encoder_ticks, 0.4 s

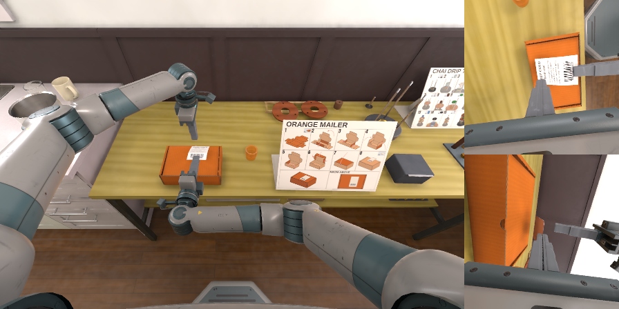R joints 37 -3 -92 84 -43 -90 4, 605 142 942, 99 -2 -17, 17 0 99, 0. L joints 70 24 -78 76 72 -89 -41, 698 154 976, -1 0 -100, -100 1 1, 0. Torso joints 867. Base. Head 0 52. Camera 132 2 1585, 61 0 -79, 0 -100 0
2467,2018,999,2999,1554,1024,2097,0,2849,2326,1162,2910,2866,1033,1579,0,867,0,0,2048,2048,2639

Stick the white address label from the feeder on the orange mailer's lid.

2469,1997,1002,2961,1561,1043,2106,0,2849,2326,1162,2910,2866,1032,1579,0,867,0,0,2048,2049,2638
